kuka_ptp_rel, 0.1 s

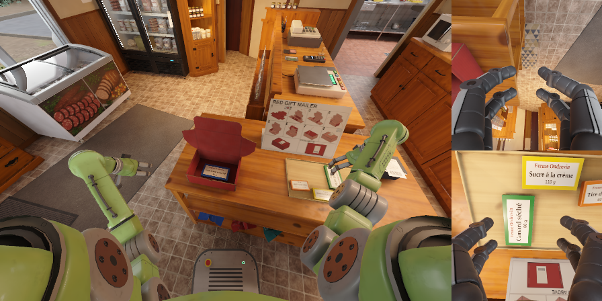R joints 43 21 57 26 49 -133 -77, 473 -560 980, -1 1 -100, 11 99 1, 93, tips 19 -54 147, 18 55 146, -18 55 146, -18 -55 146. L joints 39 -24 67 77 70 -128 -86, 477 380 1000, 47 -15 -87, 23 97 -5, 30, tips 18 23 147, 18 -23 147, -18 -23 147, -18 23 147. Torso joints 761. Base. Head 0 52. Camera 108 -1 1602, 62 0 -79, 0 -100 0

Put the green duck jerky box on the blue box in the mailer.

R: PTP_REL {A1 0.11, A2 0.16, A3 -0.12, A4 0.05, A5 -0.32, A6 0.33, A7 -0.01}
R: GRIP(93.5)
L: PTP_REL {A1 0.08, A2 0.02, A3 -0.01, A4 -0.03, A5 0.06, A6 -0.02, A7 -0.05}
L: GRIP(29.6)
